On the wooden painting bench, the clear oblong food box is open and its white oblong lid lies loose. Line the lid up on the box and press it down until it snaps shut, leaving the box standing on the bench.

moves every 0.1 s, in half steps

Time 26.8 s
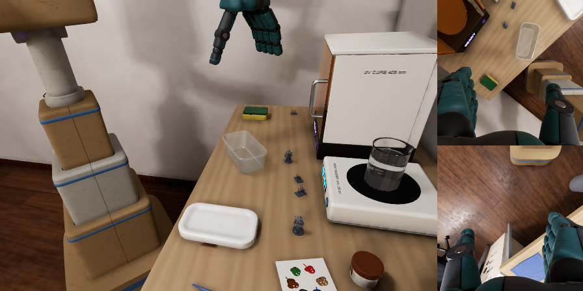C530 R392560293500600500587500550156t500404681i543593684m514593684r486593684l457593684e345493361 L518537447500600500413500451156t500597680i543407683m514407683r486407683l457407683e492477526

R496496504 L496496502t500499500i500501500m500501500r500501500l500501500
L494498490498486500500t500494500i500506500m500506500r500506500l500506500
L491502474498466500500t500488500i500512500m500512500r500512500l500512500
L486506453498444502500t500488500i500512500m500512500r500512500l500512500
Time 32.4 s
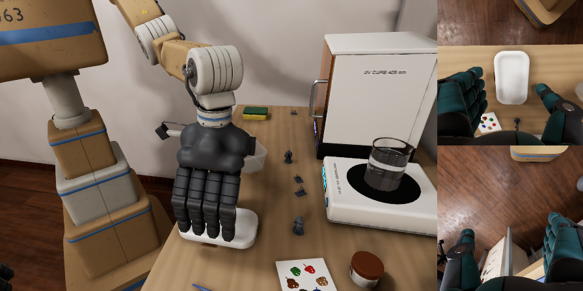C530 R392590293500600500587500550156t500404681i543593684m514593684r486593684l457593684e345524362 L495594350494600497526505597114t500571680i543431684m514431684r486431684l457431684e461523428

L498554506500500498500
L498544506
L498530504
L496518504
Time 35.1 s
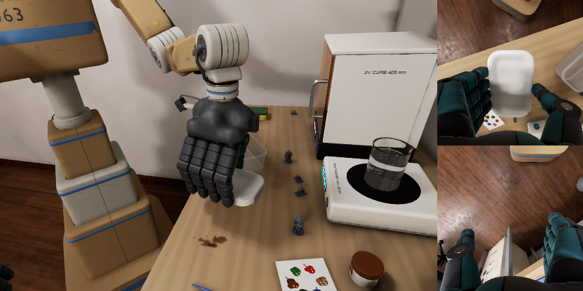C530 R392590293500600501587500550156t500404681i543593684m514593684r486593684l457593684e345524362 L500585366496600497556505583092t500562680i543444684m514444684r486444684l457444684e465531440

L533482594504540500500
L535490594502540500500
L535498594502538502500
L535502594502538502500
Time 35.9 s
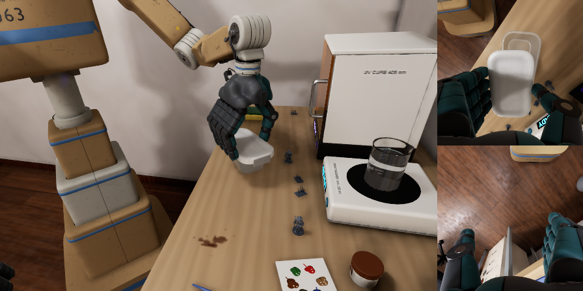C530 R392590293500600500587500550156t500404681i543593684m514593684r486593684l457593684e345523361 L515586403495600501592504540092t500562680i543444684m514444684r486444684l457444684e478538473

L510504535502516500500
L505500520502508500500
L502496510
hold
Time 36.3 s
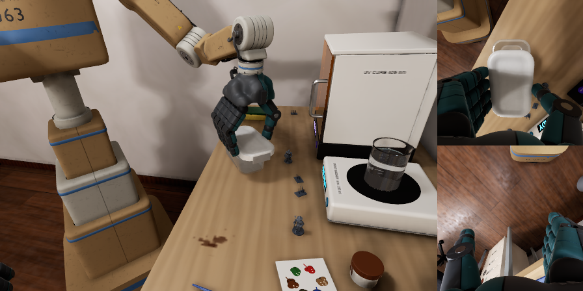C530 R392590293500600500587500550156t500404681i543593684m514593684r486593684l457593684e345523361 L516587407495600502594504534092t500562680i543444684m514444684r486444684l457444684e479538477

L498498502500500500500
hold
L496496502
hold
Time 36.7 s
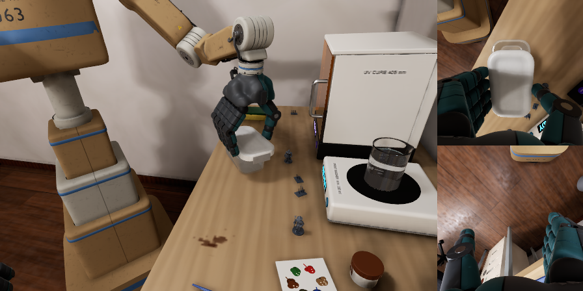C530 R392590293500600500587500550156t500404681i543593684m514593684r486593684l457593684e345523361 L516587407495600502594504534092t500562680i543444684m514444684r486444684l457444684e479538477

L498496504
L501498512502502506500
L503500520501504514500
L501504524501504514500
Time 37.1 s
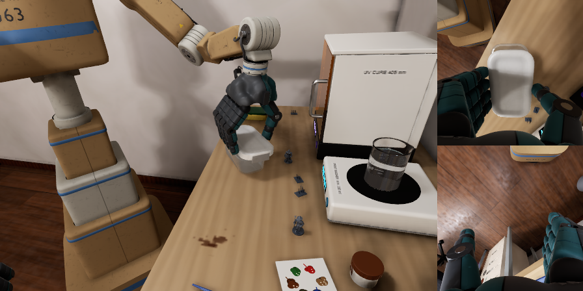C530 R392590293500600500587500550156t500404681i543593684m514593684r486593684l457593684e345523361 L517588410488599503594510533092t500562680i543444684m514444684r486444684l457444684e481536478

L497506526502502510500
L491506520500500506500
L491502512
L492500508
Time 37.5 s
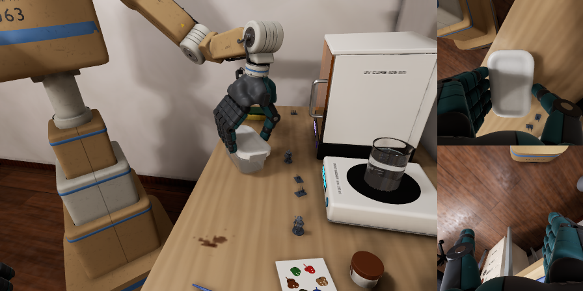C530 R392590293500600500587500550156t500404681i543593684m514593684r486593684l457593684e345523361 L516590414485599503594514532092t500562680i543444684m514444684r486444684l457444684e481536481

L492498508
L490498506
L490500504
L488500501
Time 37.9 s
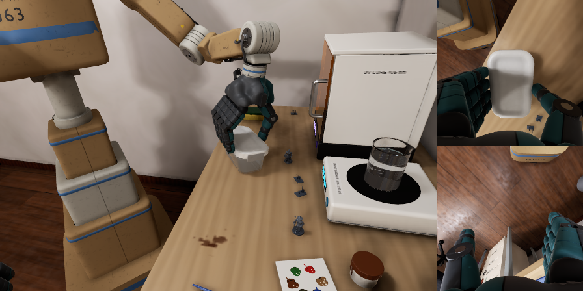C530 R392590293500600500587500550156t500404681i543593684m514593684r486593684l457593684e345523361 L514590414485599503594514532092t500562680i543444684m514444684r486444684l457444684e481537483

L488498499502500498500
L490500500502500496500
L490502502500500494500
L490502502500500492500
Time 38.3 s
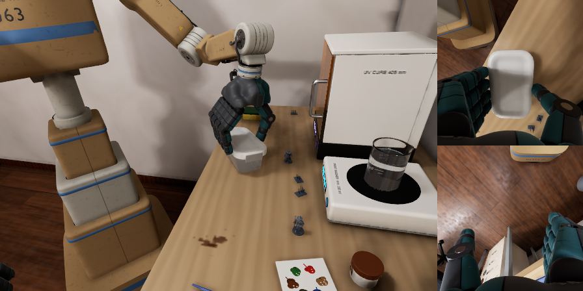C530 R392590293500600500587500550156t500404681i543593684m514593684r486593684l457593684e345523361 L513591414489599503594510533092t500562680i543444684m514444684r486444684l457444684e479538483

L490504502500500490500
L490506502502500490500
L492506502502500490500
L494504502500500494500
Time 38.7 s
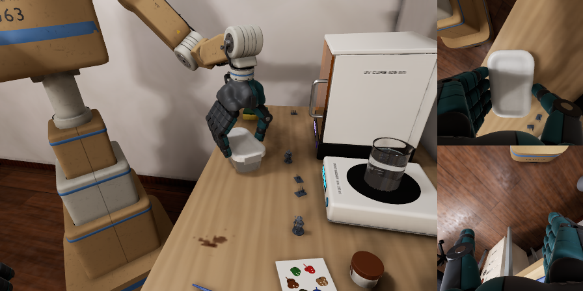C530 R392590293500600500587500550156t500404681i543593684m514593684r486593684l457593684e345523361 L512592414496600504594503533092t500562680i543444684m514444684r486444684l457444684e476541484

hold
hold
L498510502
L498518502
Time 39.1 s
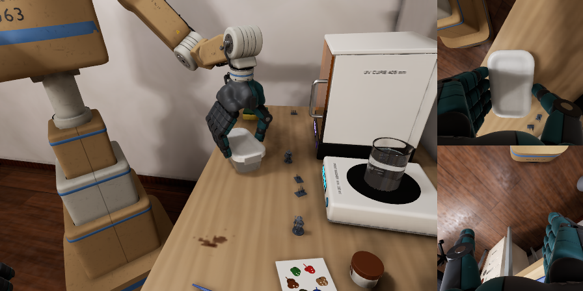C530 R392590293500600500587500550156t500404681i543593684m514593684r486593684l457593684e345523361 L512592414496600503595503532092t500562680i543444684m514444684r486444684l457444684e475542484

L496522502
L496524504
L496524504
R500498502
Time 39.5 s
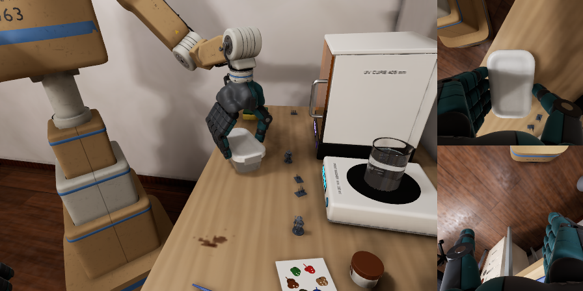C530 R392590293500600500587500550156t500404681i543593684m514593684r486593684l457593684e345523361 L512593414496600503595502532092t500562680i543444684m514444684r486444684l457444684e475542483

hold
hold
L496502504
L496488504
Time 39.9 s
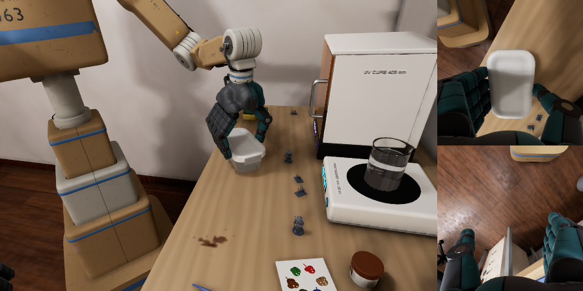C530 R392591293500600500587500550156t500404681i543593684m514593684r486593684l457593684e345523361 L512593414496600503595503533092t500562680i543444684m514444684r486444684l457444684e475542484

L498480502
L498472498
L500474490
L501482484
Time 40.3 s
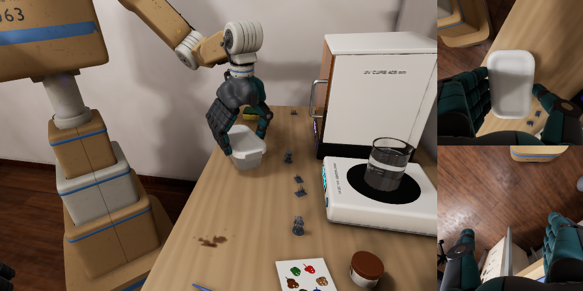C530 R392590293500600500587500550156t500404681i543593684m514593684r486593684l457593684e345523362 L512589412496600503594503533092t500562680i543444684m514444684r486444684l457444684e476541483

L503490486
L502494492
hold
hold
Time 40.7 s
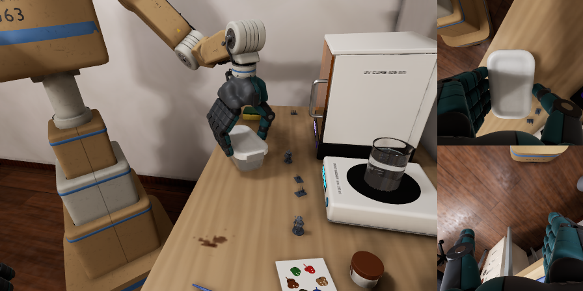C530 R392590293500600500587500550156t500404681i543593684m514593684r486593684l457593684e345523362 L513589411496600503594503533092t500562680i543444684m514444684r486444684l457444684e477540480

hold
hold
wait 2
L496494500
L494492502
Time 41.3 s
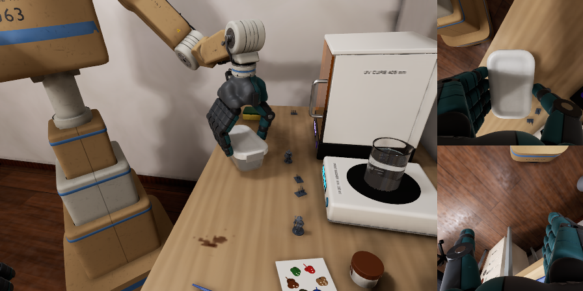C530 R392590293500600500587500550156t500404681i543593684m514593684r486593684l457593684e345523362 L513589411496600503594503533092t500562680i543444684m514444684r486444684l457444684e477540480

L496492502
hold
hold
hold
L494506508
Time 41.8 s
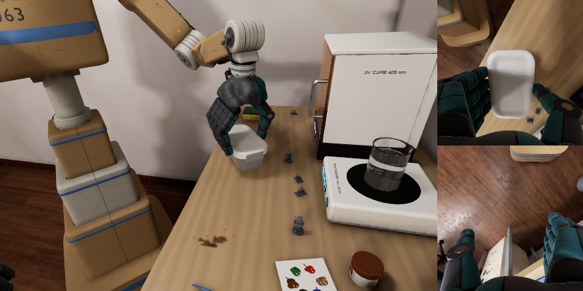C530 R392590293500600500587500550156t500404681i543593684m514593684r486593684l457593684e345523362 L513589411496600503594503533092t500562680i543444684m514444684r486444684l457444684e477540481

L491516514
L491520518
L493516518
L495506512
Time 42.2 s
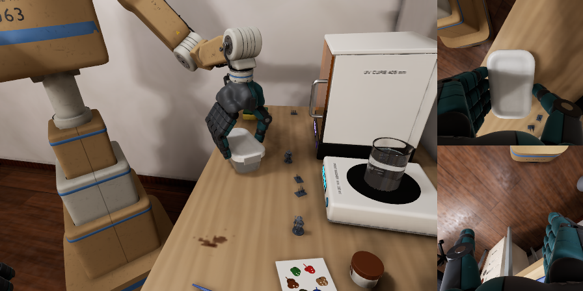C530 R392590293500600500587500550156t500404681i543593684m514593684r486593684l457593684e345523362 L511593414496600503595503532092t500562680i543444684m514444684r486444684l457444684e475542484

hold
L496498502
hold
Lt500484500i500507500m500507500r500507500l500507500
L498494502t500495500i500502500m500502500r500502500l500502500
L498492502t500501500i500499500m500499500r500499500l500499500
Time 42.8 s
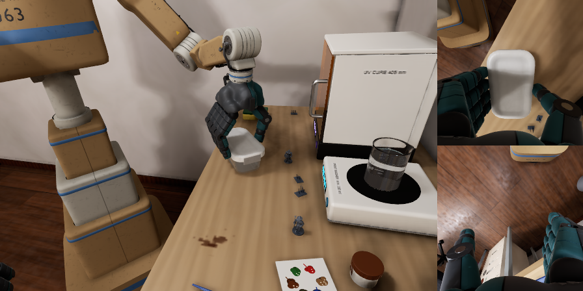C530 R392590293500600500587500550156t500404681i543593684m514593684r486593684l457593684e345523361 L511593414496600503595503533093t500562680i543444684m514444684r486444684l457444684e475542484

Lt500501500i500499500m500499500r500499500l500499500
Lt500502500i500498500m500498500r500498500l500498500
Lt500502500i500497500m500497500r500497500l500497500
L498490500t500505500i500493500m500493500r500493500l500493500
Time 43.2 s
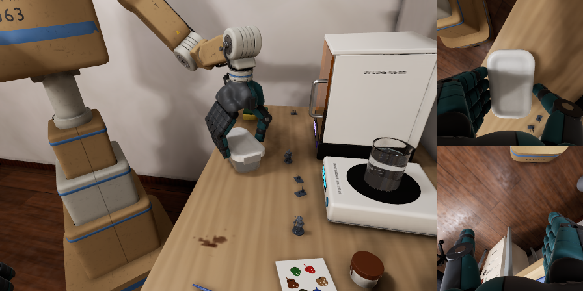C530 R392590293500600500587500550156t500404681i543593684m514593684r486593684l457593684e345523362 L511593414496600503594503533097t500564680i543442684m514442684r486442684l457442684e475542484

L498476500t500511500i500489500m500489500r500489500l500489500
L498460502t500511501i500487500m500487500r500487500l500487500
L496436502498500500500i500491500m500491500r500491500l500491500
L496416502496500500500
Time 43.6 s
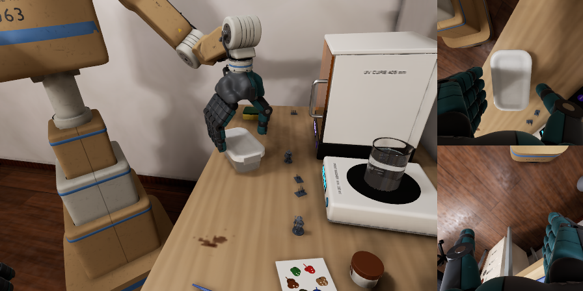C530 R392590293500600500587500550156t500404681i543593684m514593684r486593684l457593684e345523361 L511585414496600502594503533118t500574680i543430684m514430684r486430684l457430684e478539485

L498414504494500502500t500502500
L500424504492500502500
L500444504494500502500
L498466502496500502500
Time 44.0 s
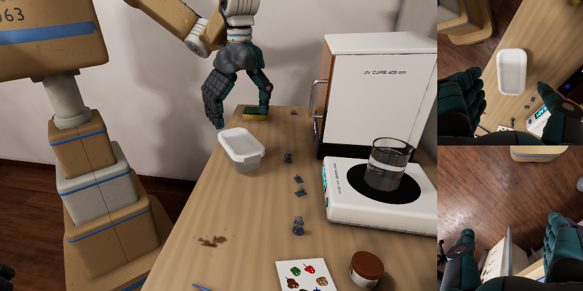C530 R392590293500600500587500550156t500404681i543593684m514593684r486593684l457593684e345523361 L511569415496600497595505532122t500576681i543428684m514428684r486428684l457428684e485532489

L498484500
hold
hold
L496496502
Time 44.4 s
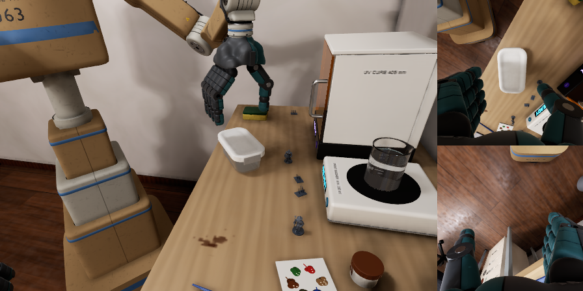C530 R392590293500600500587500550156t500404681i543593684m514593684r486593684l457593684e345523361 L512568414495600497594506532122t500576681i543428684m514428684r486428684l457428684e486531489

hold
hold
L498496502
hold
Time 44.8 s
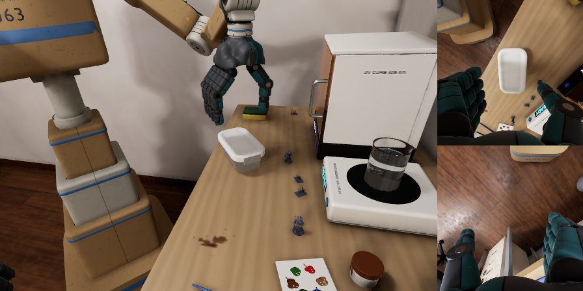C530 R392590293500600500587500550156t500404681i543593684m514593684r486593684l457593684e345523361 L511568415495600497594506532122t500576681i543428684m514428684r486428684l457428684e486531489

hold
hold
hold
hold
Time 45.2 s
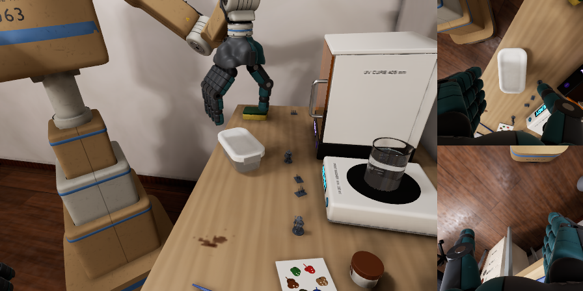C530 R392590293500600500587500550156t500404681i543593684m514593684r486593684l457593684e345523361 L511568415495600497594506532122t500576681i543428684m514428684r486428684l457428684e486531489

done
